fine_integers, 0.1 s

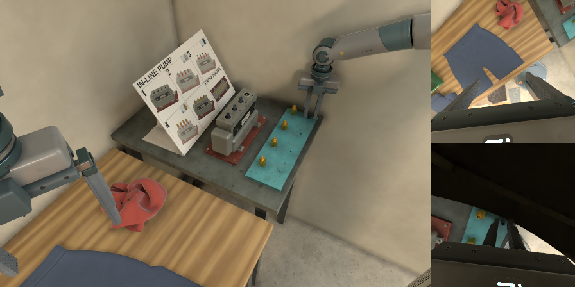R 704 -370 34, 0 0 -100, -71 -70 0, 24. L 411 437 394, 0 0 -100, 0 -100 0, 128. Base. Camera 150 325 752, 62 -31 -72, -50 -87 -5
70373,-37033,3443,28995,-12089,-2,2377,41084,43654,39390,31405,17,-29,12800,0,0,0

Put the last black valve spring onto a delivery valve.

70378,-37024,3438,28988,-12085,-15,0,41087,43655,39390,31405,17,-27,12800,5,-5,-2
